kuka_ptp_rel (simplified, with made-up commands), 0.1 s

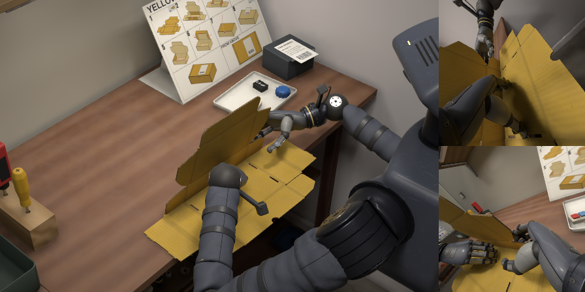R joints 11 21 1 91 87 -62 9, 543 -156 72, -7 94 -34, 99 9 5, 49, tips 15 17 124, 21 80 125, 4 83 125, -13 85 122, -28 84 109. L joints 37 26 -53 105 43 -60 -31, 520 16 14, 39 4 -92, -18 98 -3, 96, tips 15 13 122, 22 -106 124, 4 -105 125, -13 -105 122, -28 -103 103. Torso joints 665. Base. Camera -269 970 1227, 49 -58 -64, -76 -65 1

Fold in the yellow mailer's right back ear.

R: PTP_REL {A1 1.51, A2 1.81, A3 -1.63, A4 0.42, A5 -3.33, A6 -1.05, A7 4.02}
R: GRIP(4.7)
R: SET_thumb({thumb_x 0.8, thumb_y 7.2, thumb_z -3.4})
R: SET_index({index_x -0.4, index_y -4.2, index_z -1.2})
R: SET_middle({middle_x 0.0, middle_y -1.9, middle_z -0.4})
R: SET_ring({ring_x 0.0, ring_y -1.5, ring_z -0.6})
R: SET_little({little_x 0.2, little_y -0.9, little_z 0.0})
L: PTP_REL {A1 0.95, A2 -0.34, A3 0.30, A4 -1.64, A5 3.24, A6 -1.14, A7 -0.82}
L: GRIP(88.7)
L: SET_thumb({thumb_x 0.6, thumb_y -1.3, thumb_z 0.0})
L: SET_index({index_x 0.1, index_y 1.5, index_z 0.2})
